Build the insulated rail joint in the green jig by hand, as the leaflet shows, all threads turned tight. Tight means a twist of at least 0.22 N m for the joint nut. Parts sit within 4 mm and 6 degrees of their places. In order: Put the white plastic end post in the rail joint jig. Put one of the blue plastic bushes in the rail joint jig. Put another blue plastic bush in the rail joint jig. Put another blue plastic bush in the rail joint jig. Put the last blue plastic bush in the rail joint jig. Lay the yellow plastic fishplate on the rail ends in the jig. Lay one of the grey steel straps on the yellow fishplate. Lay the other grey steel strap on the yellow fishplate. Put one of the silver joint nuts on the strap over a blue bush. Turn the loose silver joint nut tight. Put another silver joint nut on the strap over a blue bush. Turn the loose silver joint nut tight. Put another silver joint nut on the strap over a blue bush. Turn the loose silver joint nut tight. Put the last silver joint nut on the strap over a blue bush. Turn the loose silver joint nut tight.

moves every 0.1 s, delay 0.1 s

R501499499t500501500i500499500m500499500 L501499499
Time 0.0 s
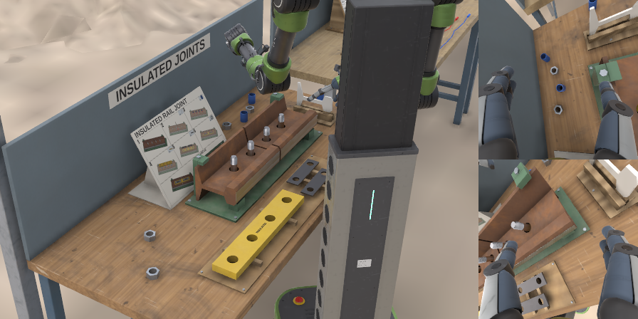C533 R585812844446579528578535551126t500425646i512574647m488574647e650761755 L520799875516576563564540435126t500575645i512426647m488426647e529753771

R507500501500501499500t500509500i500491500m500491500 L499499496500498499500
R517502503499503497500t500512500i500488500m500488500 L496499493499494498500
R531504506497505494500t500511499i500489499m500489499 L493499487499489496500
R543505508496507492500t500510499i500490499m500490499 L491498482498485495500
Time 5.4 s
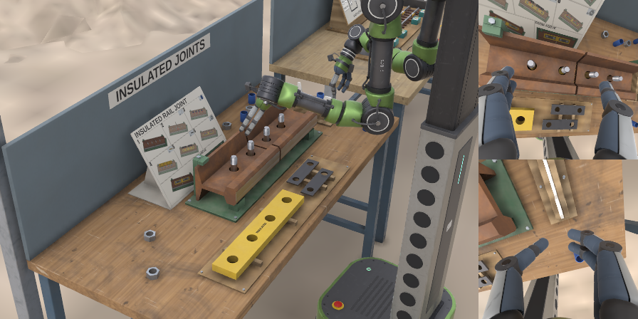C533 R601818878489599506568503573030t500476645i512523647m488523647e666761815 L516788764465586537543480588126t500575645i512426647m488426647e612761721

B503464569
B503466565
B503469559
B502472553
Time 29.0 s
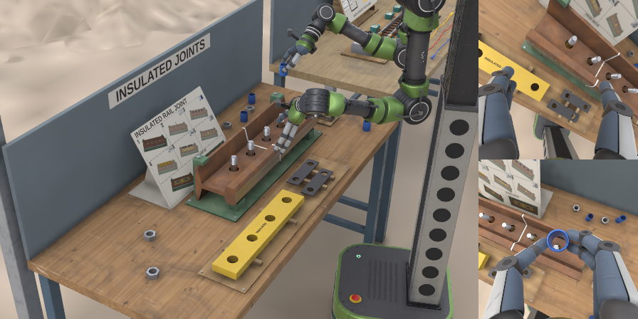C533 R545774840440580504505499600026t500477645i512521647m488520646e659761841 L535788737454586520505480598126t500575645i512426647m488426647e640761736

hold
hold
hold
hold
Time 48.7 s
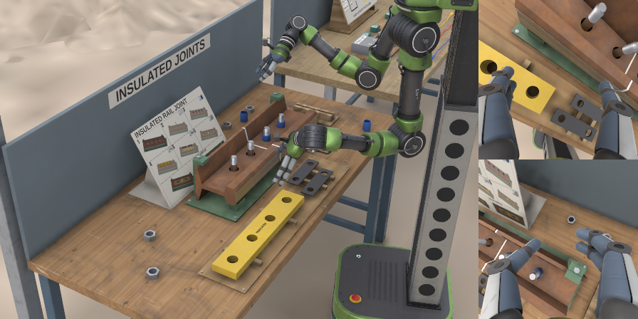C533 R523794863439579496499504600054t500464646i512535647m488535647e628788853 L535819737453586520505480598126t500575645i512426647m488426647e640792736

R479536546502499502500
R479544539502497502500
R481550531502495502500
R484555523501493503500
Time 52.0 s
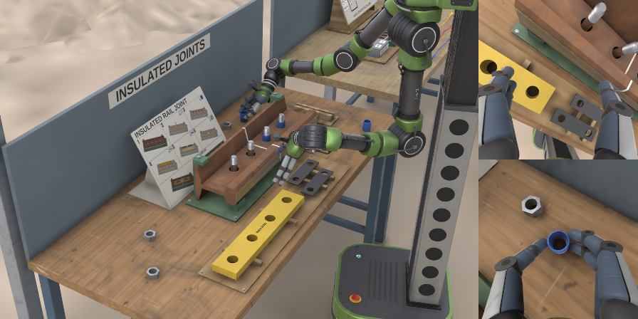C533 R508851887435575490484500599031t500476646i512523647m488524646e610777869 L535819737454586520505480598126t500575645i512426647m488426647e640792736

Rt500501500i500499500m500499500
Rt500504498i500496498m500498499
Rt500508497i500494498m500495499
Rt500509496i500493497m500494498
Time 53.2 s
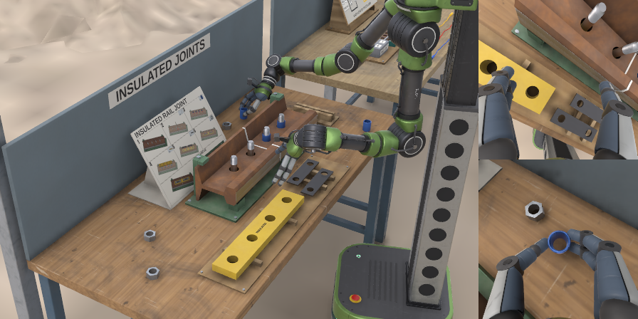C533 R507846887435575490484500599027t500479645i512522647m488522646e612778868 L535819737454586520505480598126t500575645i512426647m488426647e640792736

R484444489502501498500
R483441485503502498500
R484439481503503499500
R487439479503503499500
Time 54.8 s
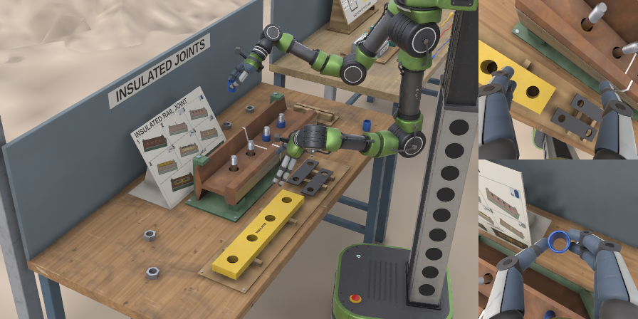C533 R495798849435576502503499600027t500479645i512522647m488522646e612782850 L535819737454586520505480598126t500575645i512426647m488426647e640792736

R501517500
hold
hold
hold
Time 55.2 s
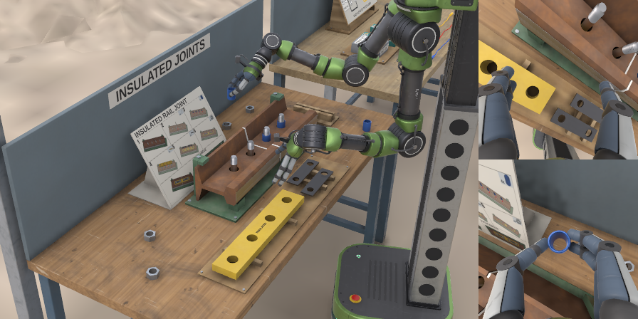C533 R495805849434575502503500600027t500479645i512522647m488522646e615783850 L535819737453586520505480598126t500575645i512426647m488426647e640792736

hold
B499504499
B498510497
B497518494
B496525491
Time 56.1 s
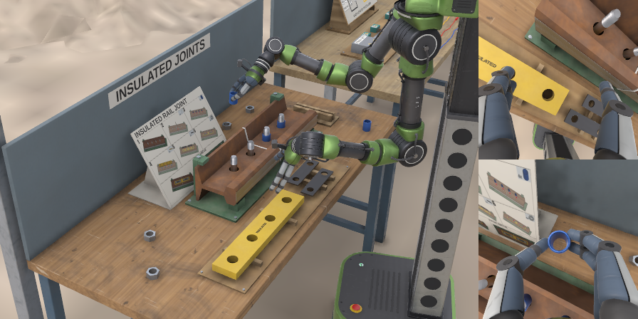C533 R497805838434575505507500600027t500479645i512522647m488522646e617783836 L532819725454586521509480598126t500575645i512426647m488426647e638792722

B491554482
B490558480
B490562479
B490565478
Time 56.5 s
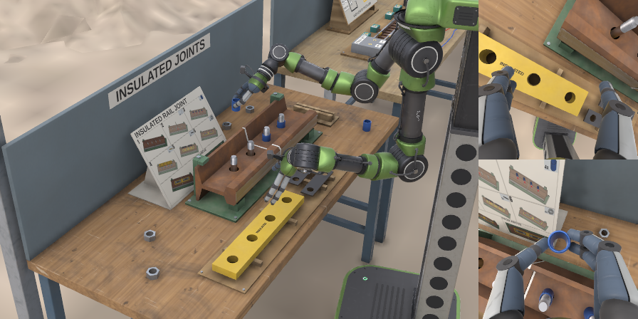C533 R500805824435575508512500599027t500479645i512522647m488522646e619783815 L528819708456586524515481597126t500575645i512426647m488426647e634792700

B489568477
B489569476
B489569477
B489569477
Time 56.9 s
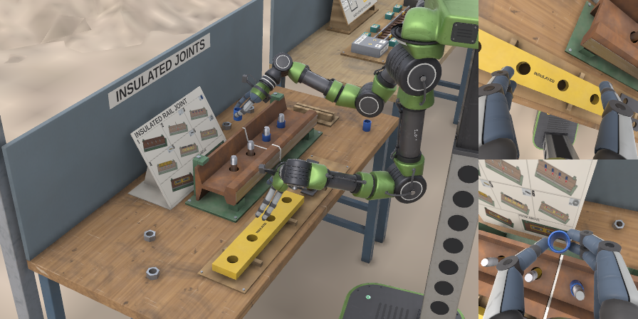C533 R501805805435575513519500598027t500479645i512522647m488522646e619783789 L522819688457586527521480596126t500575645i512426647m488426647e626792673

B488569477
B489568477
B489565478
B490561479
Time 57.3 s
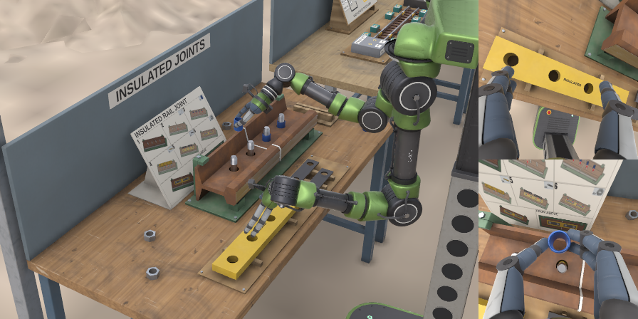C533 R501805785436575517526500597027t500479645i512522647m488522646e618783761 L514819667459586530528480594126t500575645i512426647m488426647e617792645

B491558480
B491554482
B492549483
B493543485
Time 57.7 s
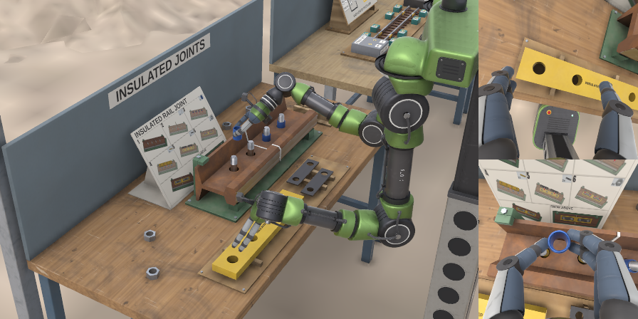C533 R500805770438575521532499595027t500479645i512522647m488522646e616783738 L506820651461586532533480592126t500575645i512426647m488426647e607792622

B494537487
B494530490
B495523492
B497516494
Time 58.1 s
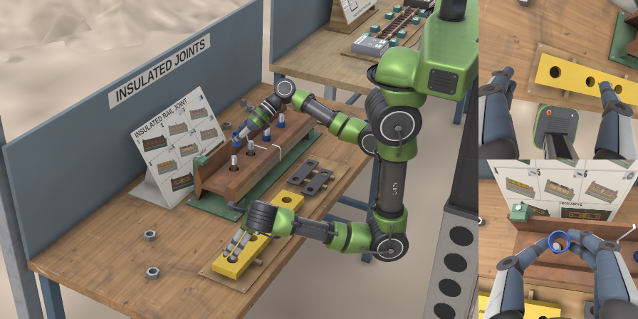C533 R500805760438575524535499594027t500479645i512522647m488522646e613783723 L501820642463586534537480591126t500575645i512426647m488426647e601792608

B499510497
hold
hold
hold
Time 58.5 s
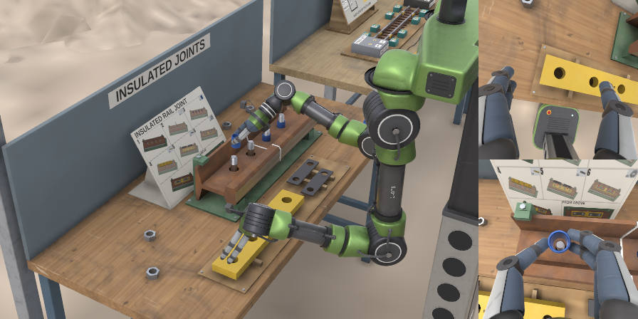C533 R499805758439575524536499593027t500479645i512522647m488522646e613783719 L499820640463586534537480591126t500575645i512426647m488426647e598792604

hold
hold
hold
hold
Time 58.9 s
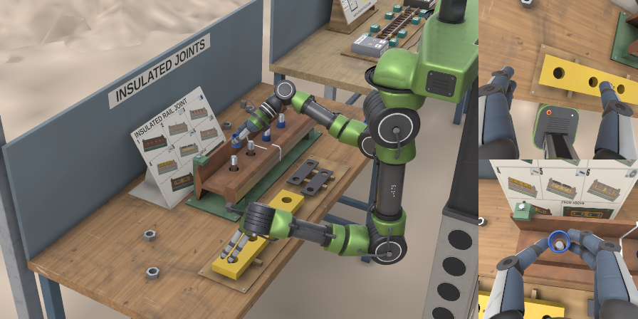C533 R499805759439575524536500593027t500479645i512522647m488522646e613783719 L500819640463586534537480591126t500575645i512426647m488426647e599792604

hold
hold
R498501500500500499500
R495503500501500498500
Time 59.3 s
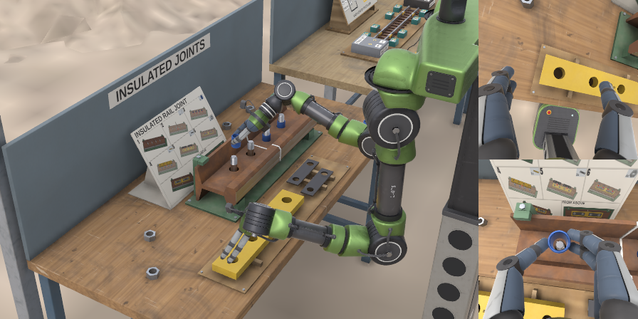C533 R499805758439575524536500593027t500479645i512522647m488522646e613783719 L500819640463586534537480591126t500575645i512426647m488426647e599792604

R495511500501500498500
R497518501500500498500
R499519500500500499500
R500515500
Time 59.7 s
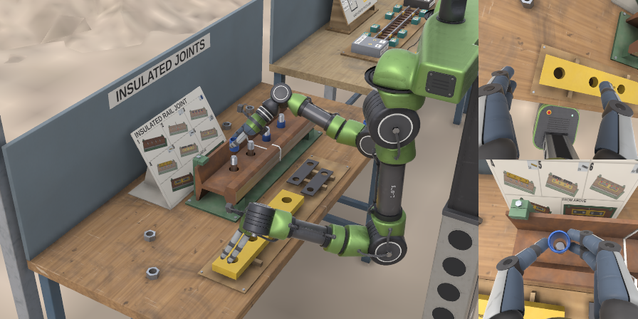C533 R497810759441577524536498593027t500479645i512522647m488522646e611782720 L500819640463586534537480591126t500575645i512426647m488426647e599792604

R501509499
hold
hold
R501499500
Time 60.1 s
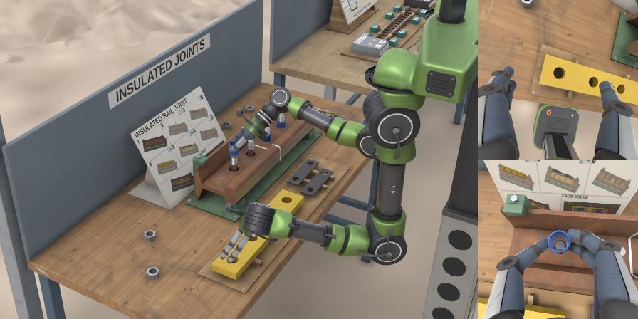C533 R497813759441577524536498593027t500479645i512522647m488522646e611782719 L500819640463586534537480591126t500575645i512426647m488426647e599792604

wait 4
R502499500
hold
hold
R501499500
hold
hold
R500503500499500501500t500507498m500492497
R499508500498500501500
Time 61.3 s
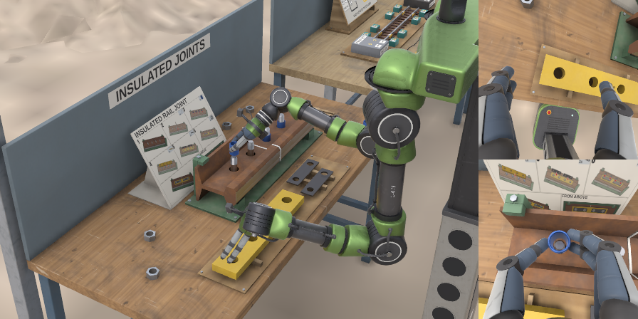C533 R497813759441577524536498593027t500479645i512522647m488522646e611782719 L500819640463586534537480591126t500575645i512426647m488426647e599792604

R500512500
R501516500
R501523500
R501529500
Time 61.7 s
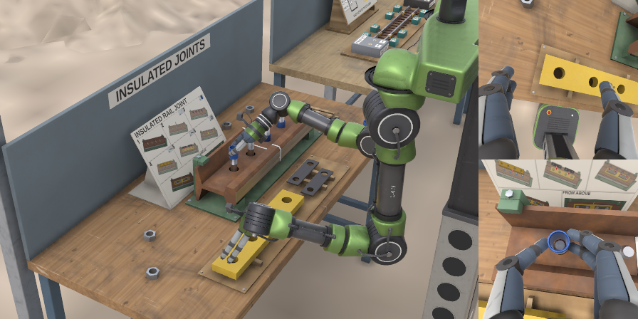C533 R497818759440577523536500593026t500478645i512521647m488522646e611782720 L500819640463586534537480591126t500575645i512426647m488426647e599792604

R501529499
R501526499
R501521499
R501517500t500506499i500495499m500495499
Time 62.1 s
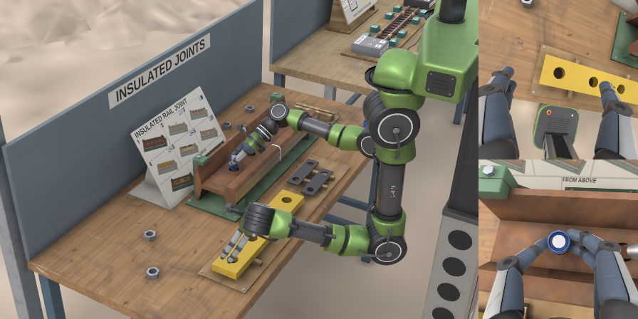C533 R497828759440577523536500593026t500478645i512521647m488522646e612783719 L500819640463586534537480591126t500575645i512426647m488426647e599792604

R501510500t500502500i500498500m500498500
Rt500499500i500501500m500501500
Rt500498500i500502500m500502500
Rt500497500i500503500m500503500
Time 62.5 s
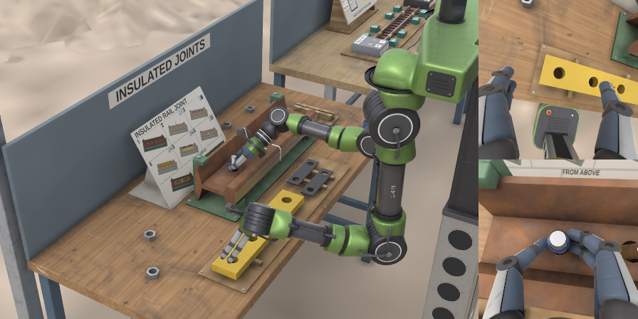C533 R497832759440577523536500593029t500477646i512522647m488523646e612783719 L500819640463586534537480591126t500575645i512426647m488426647e599792604

Rt500496500i500504500m500504500
Rt500495500i500505500m500507500
hold
Rt500497500m500506501
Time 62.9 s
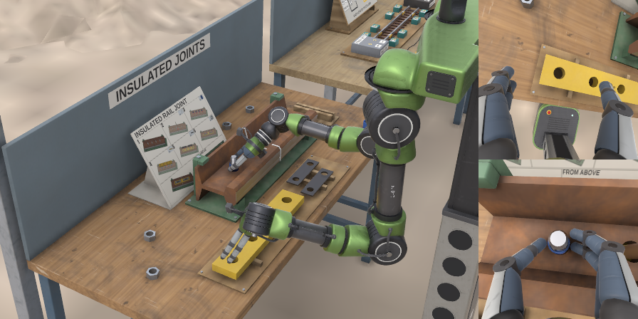C533 R497832759440577523536500593039t500472646i512527647m488528646e612783719 L500819640463586534537480591126t500575645i512426647m488426647e599792604

Rm500505501
hold
R501500500
hold
Rm500501500
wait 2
R501488500
R501475500t500496500i500505500m500505500
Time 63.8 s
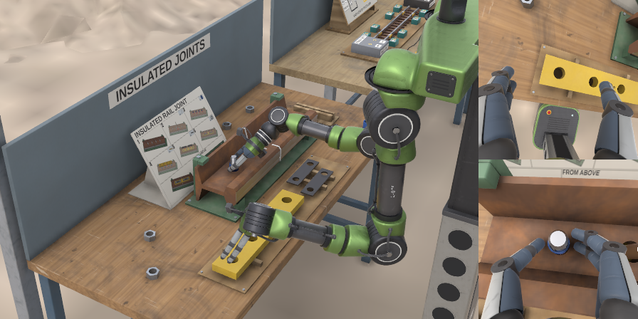C533 R497832759440577523536500593043t500470646i512528647m488532646e612783719 L500819640463586534537480591126t500575645i512426647m488426647e599792604

R502459503t500494500i500507500m500504500
R505452507500502501500m500502500
R511455523500506500500
R519466539500510500500
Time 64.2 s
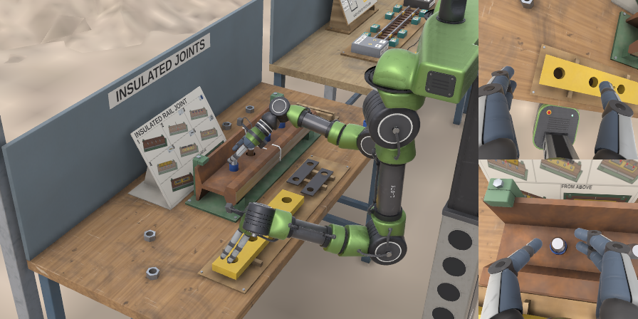C533 R497820760440577523536500593053t500465646i512534647m488536647e612783720 L500819640463586534537480591126t500575645i512426647m488426647e599792604

R525478551500513500500
R529486556500515500500
R532491556501515500500
R534494556501515500500
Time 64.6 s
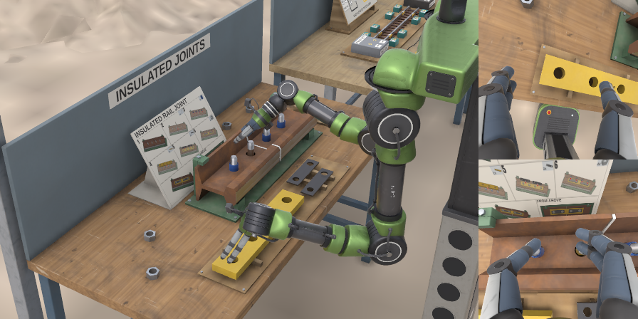C533 R505810776444577532549500587054t500464646i512535647m488536647e614782724 L500819640463586534537480591126t500575645i512426647m488426647e599792604

R535497554501515500500
R537498553500515500500
R539499551500515500500
R541500550501515500500
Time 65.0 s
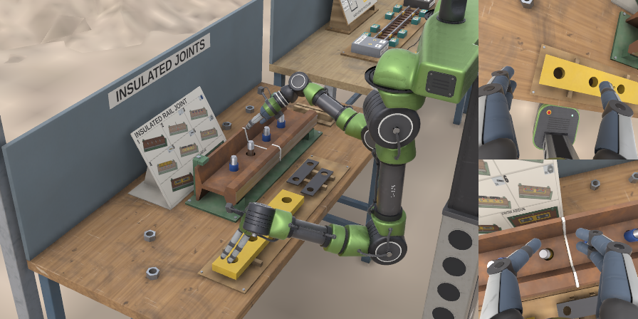C533 R518809797451577542565500576054t500464646i512535647m488536647e618782728 L500819640463586534537480591126t500575645i512426647m488426647e599792604

R542501549501515500500
R544502548501515500500
R545503546501515501500
R547504544501515501500
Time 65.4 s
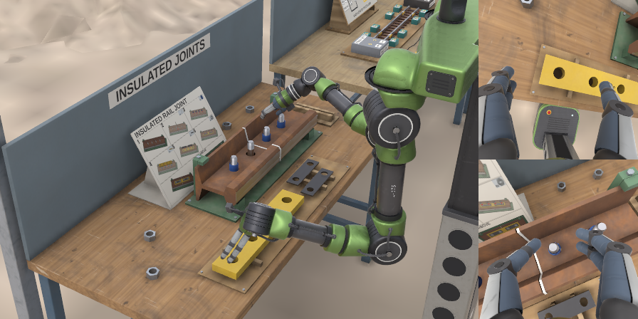C533 R533810815459576550578500563054t500464646i512535647m488536647e622783731 L500819640463586534537480591126t500575645i512426647m488426647e599792604

R548505542500515500500
R550505540500515500500
R551505539501515500500
R553506537501515500500
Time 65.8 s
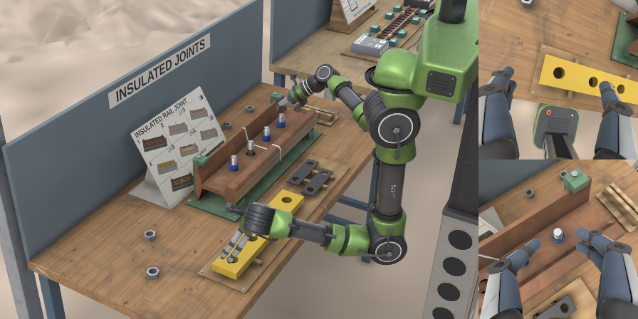C533 R550811831469576557588500548054t500464646i512535647m488536647e627783734 L500819640463586534537480591126t500575645i512426647m488426647e599792604

R554507535501515500500
R555507533501514500500
R556508531501514500500
R557509529501514500500
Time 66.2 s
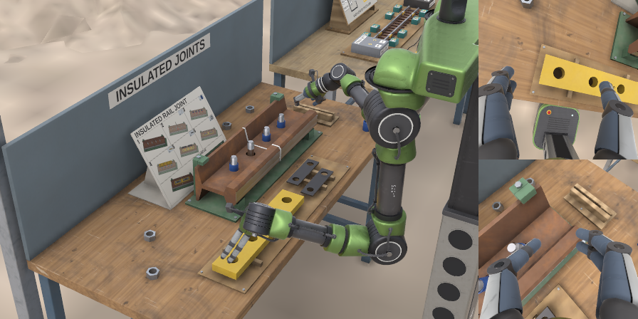C533 R570814845479575562595500531054t500464646i512535647m488536647e632783736 L500819640463586534537480591126t500575645i512426647m488426647e598792604

R558510527501514500500
R559511525501514500500
R559512522501514500500
R560513520501514500500
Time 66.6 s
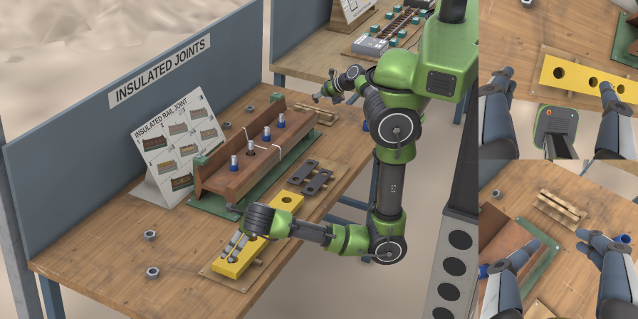C533 R591818855490575566599500514054t500464646i512535647m488536647e637783738 L500819640463586534537480591126t500575645i512426647m488426647e598792604

R560515518501514500500
R560516516501513500500
R559519514501513500500
R558522512501513500500
